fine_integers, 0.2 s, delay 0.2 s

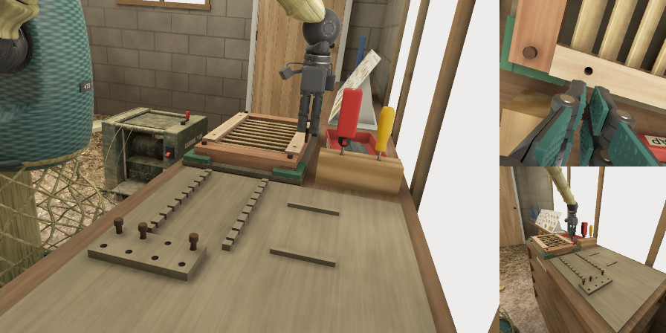R 807 -80 118, 0 0 -100, 21 98 0, 7. Base. Camera 693 -976 344, -3 93 -36, 100 6 7
80696,-7979,11796,-3256,-31239,-42,749,0,0,0

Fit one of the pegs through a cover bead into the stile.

78547,-7627,10990,-3261,-31234,-54,0,-11,3,0
